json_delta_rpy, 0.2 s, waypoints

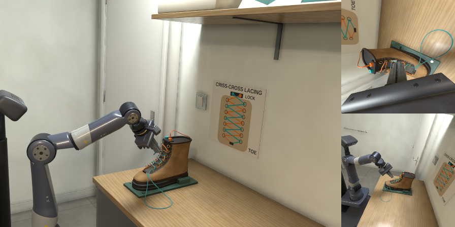R 496 -79 205, 64 10 -76, -62 -52 -59, 2. Base. Camera -205 -1167 642, 56 80 -21, 83 -56 6

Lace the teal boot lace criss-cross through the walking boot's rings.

{"arm": {"position": {"x": -1.5, "y": 15.3, "z": 5.0}, "rotation": {"roll": 5.4, "pitch": -4.4, "yaw": -14.7}, "grip": 0.00}, "base": {"forward": 0.1, "left": 0.1, "turn_left": 0.0}}
